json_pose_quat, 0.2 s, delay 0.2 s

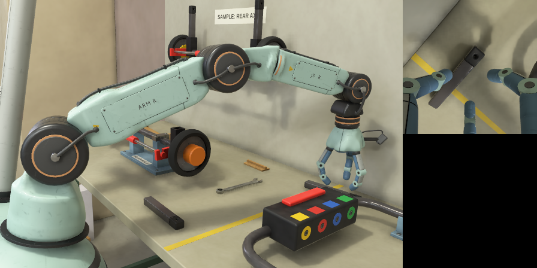R 636 -200 60, 6 -1 -100, -95 -30 -6, 58, tips 0 -37 147, 32 19 147, -32 19 147. Base. Camera -220 -727 422, 57 78 -25, 81 -59 2
{"arm": {"position": [0.636, -0.200, 0.060], "rotation": [0.017, -0.807, 0.590, -0.027], "gripper": 0.058, "thumb": [0.000, -0.037, 0.147], "index": [0.032, 0.019, 0.147], "middle": [-0.032, 0.019, 0.147]}, "base": [0.000, 0.000, 0.000]}

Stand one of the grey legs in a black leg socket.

{"arm": {"position": [0.648, -0.187, 0.058], "rotation": [0.000, -0.760, 0.650, -0.004], "index": [0.032, 0.019, 0.146]}}
